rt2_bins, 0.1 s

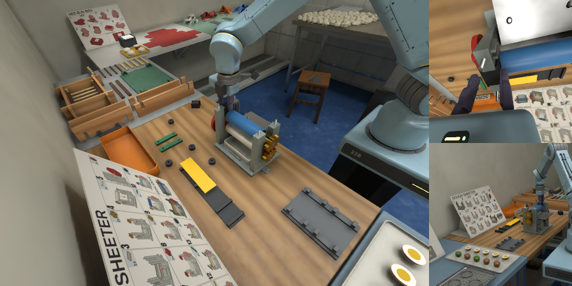R 455 -393 172, -1 1 -100, 0 100 1, 38. Base. Camera 816 19 539, -41 -59 -70, -78 62 -6

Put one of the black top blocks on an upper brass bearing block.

0 128 128 130 128 128 128 121 128 128 128
